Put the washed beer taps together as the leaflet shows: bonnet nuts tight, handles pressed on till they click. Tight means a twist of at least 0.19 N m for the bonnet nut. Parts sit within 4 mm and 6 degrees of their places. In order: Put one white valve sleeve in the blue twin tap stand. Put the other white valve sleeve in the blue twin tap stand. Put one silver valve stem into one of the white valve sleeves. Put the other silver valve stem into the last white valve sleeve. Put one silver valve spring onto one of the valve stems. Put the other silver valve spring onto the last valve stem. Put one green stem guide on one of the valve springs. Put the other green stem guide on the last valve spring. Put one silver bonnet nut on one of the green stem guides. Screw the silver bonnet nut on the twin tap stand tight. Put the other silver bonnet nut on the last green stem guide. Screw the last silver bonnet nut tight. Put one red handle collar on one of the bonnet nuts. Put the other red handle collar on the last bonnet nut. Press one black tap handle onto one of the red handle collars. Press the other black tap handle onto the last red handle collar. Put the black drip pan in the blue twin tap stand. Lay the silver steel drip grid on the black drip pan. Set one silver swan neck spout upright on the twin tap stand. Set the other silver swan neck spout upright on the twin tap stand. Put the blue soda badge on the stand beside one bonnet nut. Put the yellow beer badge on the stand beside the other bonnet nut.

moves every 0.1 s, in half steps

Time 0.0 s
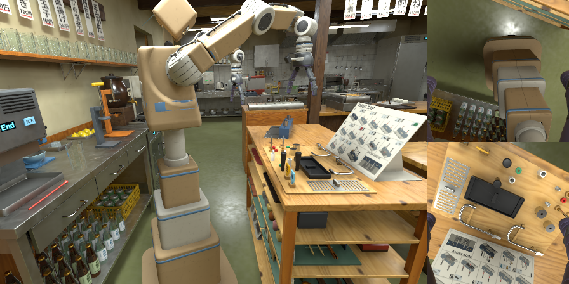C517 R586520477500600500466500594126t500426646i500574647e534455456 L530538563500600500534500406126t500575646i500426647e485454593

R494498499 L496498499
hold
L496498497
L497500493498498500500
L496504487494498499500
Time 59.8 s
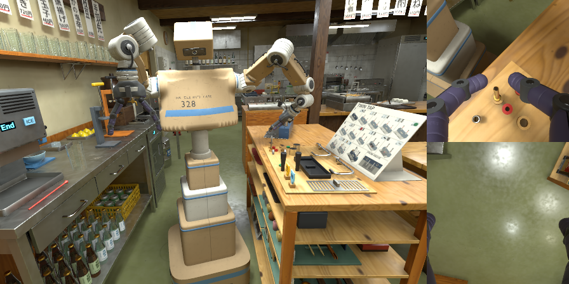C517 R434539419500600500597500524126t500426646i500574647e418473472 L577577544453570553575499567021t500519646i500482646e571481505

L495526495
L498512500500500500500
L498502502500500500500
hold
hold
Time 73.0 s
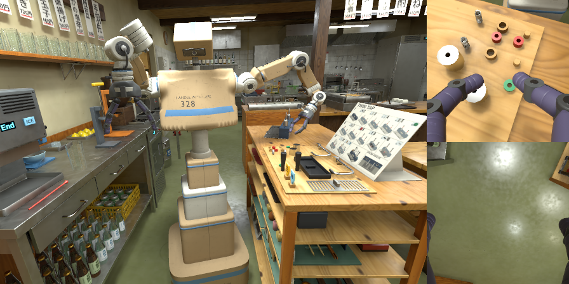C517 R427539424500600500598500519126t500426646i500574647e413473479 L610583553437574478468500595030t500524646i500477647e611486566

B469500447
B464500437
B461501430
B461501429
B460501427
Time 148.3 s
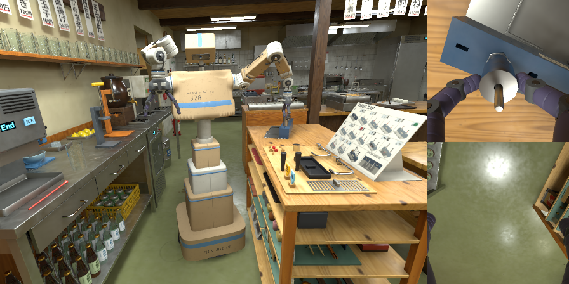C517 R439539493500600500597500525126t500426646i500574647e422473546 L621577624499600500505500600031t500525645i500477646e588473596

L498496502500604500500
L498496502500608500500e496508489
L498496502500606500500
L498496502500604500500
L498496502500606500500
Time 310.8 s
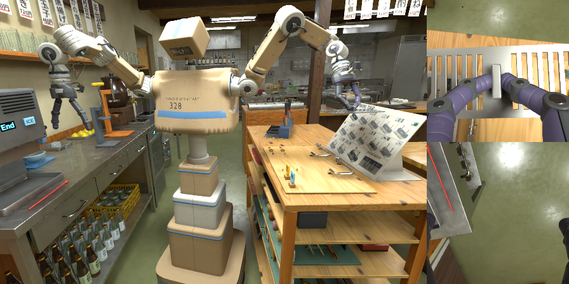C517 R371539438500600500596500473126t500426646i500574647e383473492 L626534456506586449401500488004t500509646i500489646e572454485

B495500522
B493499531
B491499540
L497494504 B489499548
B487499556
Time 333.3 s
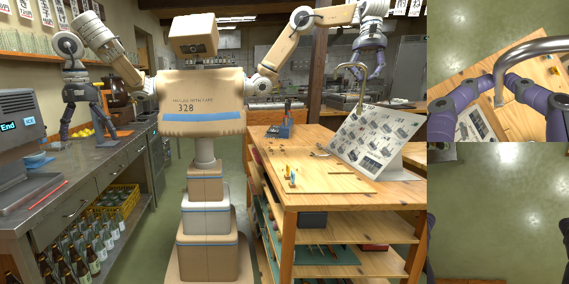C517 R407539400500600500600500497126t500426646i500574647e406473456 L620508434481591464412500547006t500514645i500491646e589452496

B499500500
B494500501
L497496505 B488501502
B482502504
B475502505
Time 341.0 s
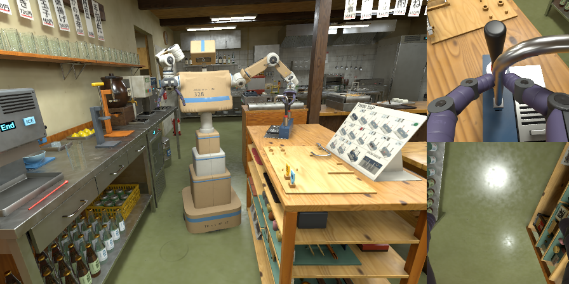C517 R436539564500600500598500522126t500426646i500574647e421473617 L627555638465562430410498544006t500513645i500491646e610477694

L497502504
L496506501
L496508501
L498508502i500519491
L497508504
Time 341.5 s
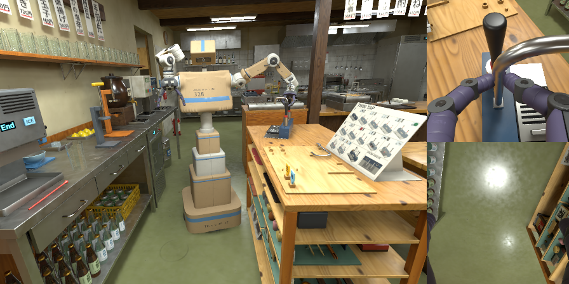C517 R436539564500600500598500522126t500426646i500574647e421473617 L627558638465562430410498544006t500513645i500490646e611478694

hold
hold
hold
L498506502
L498516502
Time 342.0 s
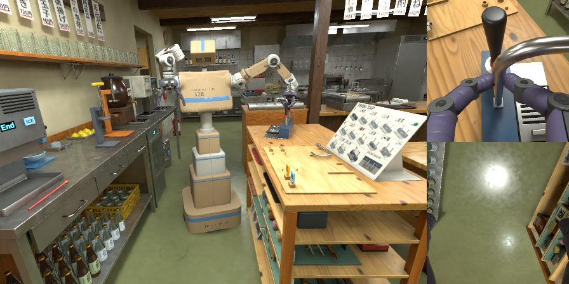C517 R436539564500600500598500522126t500426646i500574647e421473617 L627560638465562430410498544006t500513645i500490646e612480693

L498518502
L498514502
L497506504
hold
hold
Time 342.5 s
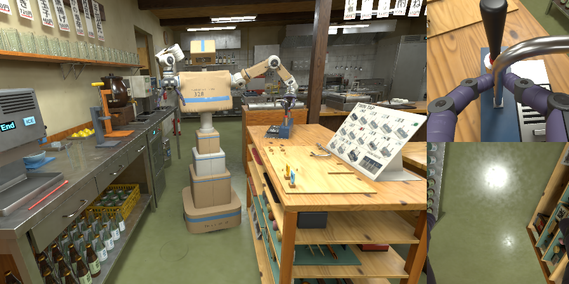C517 R436539564500600500598500522126t500426646i500574647e421473617 L627563638465562430410498544006t500513645i500490646e613482693

L498500502
Lt500487494i500515493
Lt500496498i500505498
Lt500501500i500499500
Lt500503500i500497500
Lt500505500i500496500
Lt500509500i500490499
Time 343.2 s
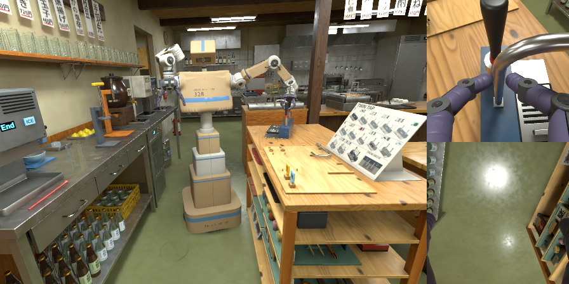C517 R436539564500600500598500522126t500426646i500574647e421473617 L627564638465562430410498543015t500517645i500486647e613482693

Li500492500
Lt500503500
Lt500499501
hold
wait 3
L503480515
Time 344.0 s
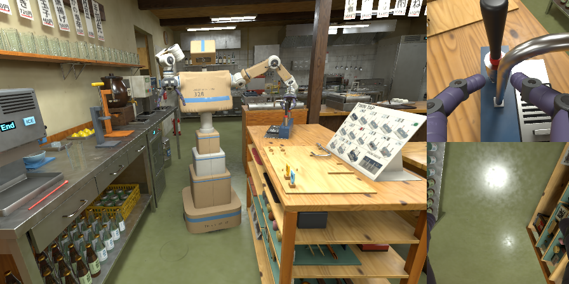C517 R436539564500600500598500522126t500426646i500574647e421473617 L627563638465562430410498544025t500521646i500479646e613482693

L511458529e498480532
L510432531e490466539
L510416531504498499500e480458529
L522424545520494490500
L533440562538488481500
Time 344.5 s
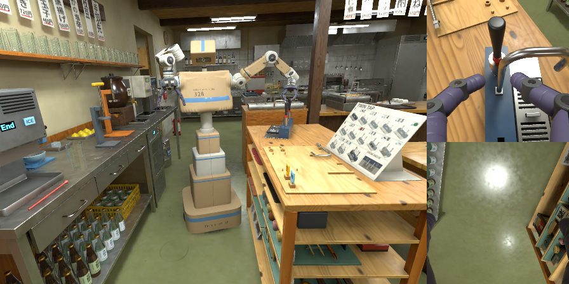C517 R436539564500600500598500522126t500426646i500574647e421473617 L632547648468568434409498541025t500521646i500479647e607471699

L534458564553482478500
L533470560564478476500
L530480555568478477500
L530484553569478479500
L532486553569480483500
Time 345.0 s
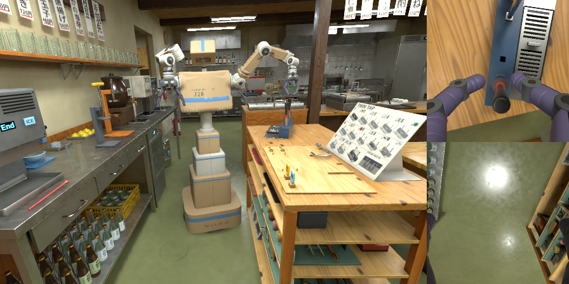C517 R436539564500600500598500522126t500426646i500574647e421473617 L642540665494598479402499522025t500521646i500479647e591460682

L533488558568480487500
L534488556557482489500
L529490549542488492500
L519494538525494497500
L511494529513496498500
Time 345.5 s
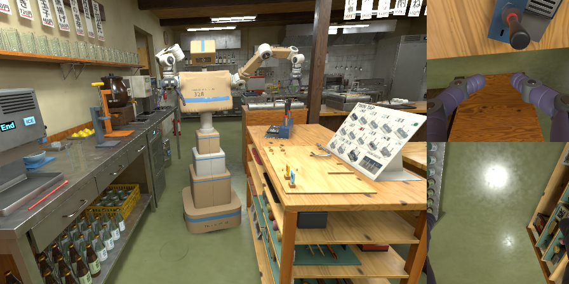C517 R436539564500600500598500522126t500426646i500574647e421473617 L651538679501597523400500508025t500521646i500479647e591466672

L505496517
hold
hold
hold
hold
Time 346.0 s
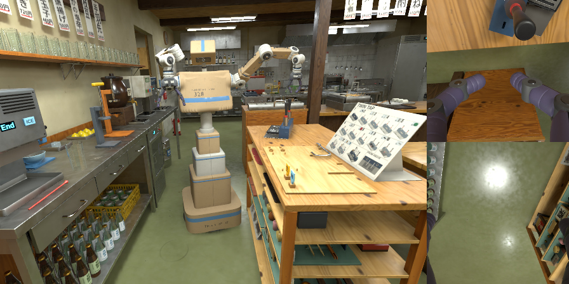C517 R436539564500600500598500522126t500426646i500574647e421473617 L652538681502597525400500507025t500521646i500479647e592466672

hold
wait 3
B503499500
B506498500
B509498500
B512497500
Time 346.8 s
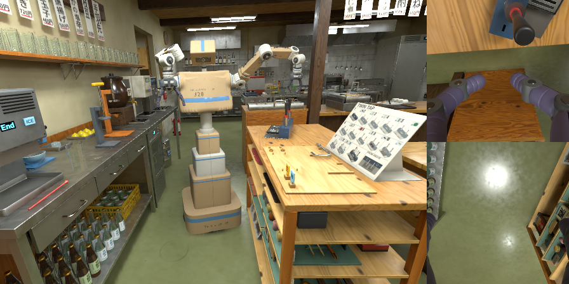C517 R436539561500600500598500522126t500426646i500574647e421473615 L652538679502597525400500507025t500521646i500479647e592467669

B515495500
B519495501
B521495501
B524493500
B526492500
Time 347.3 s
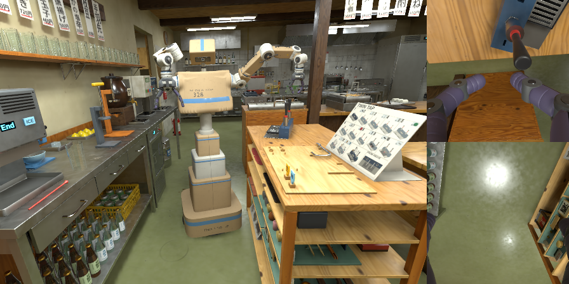C517 R435539550500600500598500522126t500426646i500574647e420473604 L651538668502597525400500507025t500521646i500479647e591467659

B530492501
B532491501
B534491500
L497498504 B536490500
B538489501
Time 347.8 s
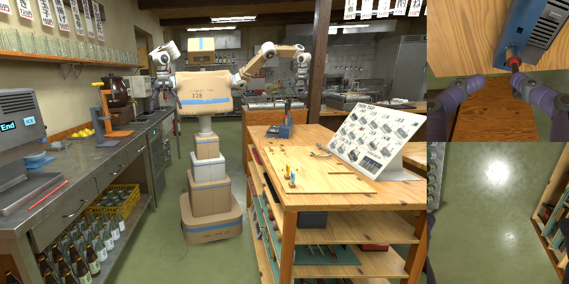C517 R435539531500600500598500522126t500426646i500574647e420473585 L650538649502597525400500507025t500521646i500479647e590467640

B539489501
B542489501
B543488501
B543488501
B544488500
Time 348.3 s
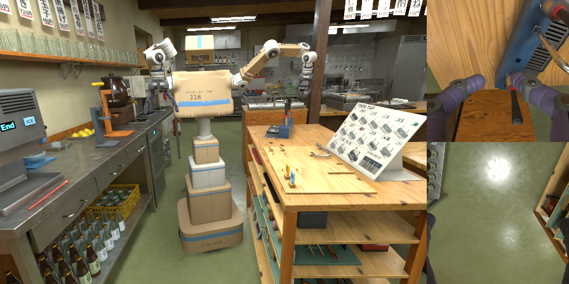C517 R434539507500600500597500522126t500426646i500574647e419473561 L649538626502597526400500507025t500521646i500479647e589467617

B546487500
B545487501
B546487501
B547487501
B546488501
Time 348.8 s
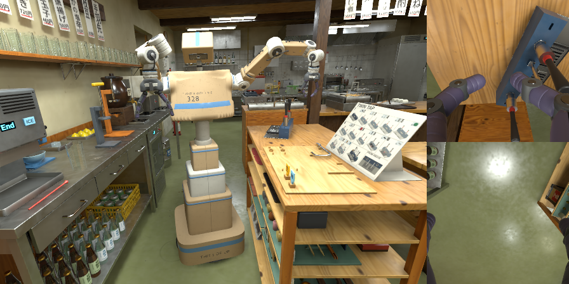C517 R433539481500600500597500523126t500426646i500574647e417473534 L648538600501597525400500506025t500521646i500479647e588467591

B546488501
B546487501
B545487501
B543488501
B542489500
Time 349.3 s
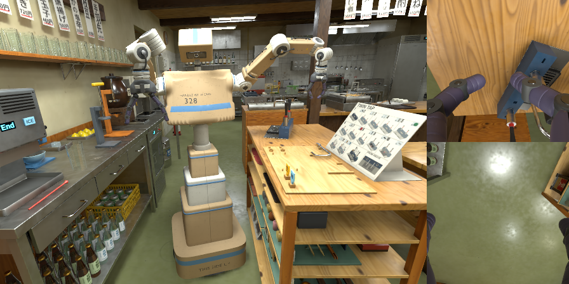C517 R432539455500600500597500523126t500426646i500574647e417473508 L647538575501597526400500506025t500521646i500479647e587467565

B541489500
B539489501
B538489501
B536490501
B534491501
